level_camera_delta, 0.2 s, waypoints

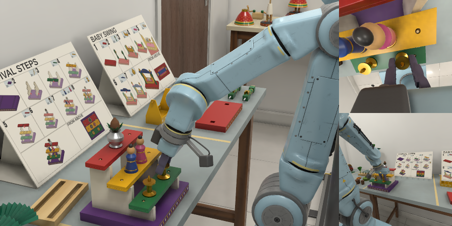R -20 523 968, -32 94 13, 37 0 93, 27. Camera 617, 0 37 93, 100 0 0

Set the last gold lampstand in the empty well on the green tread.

R500501500499500500511
